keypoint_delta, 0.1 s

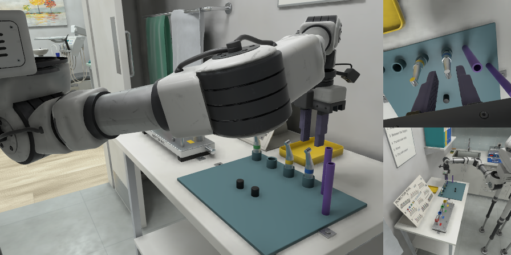R 257 250 633, 0 100 0, 47 0 -88, 29. Base. Camera 370, -1 32 95, 100 5 0

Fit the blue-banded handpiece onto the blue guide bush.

R500505501 B500500500
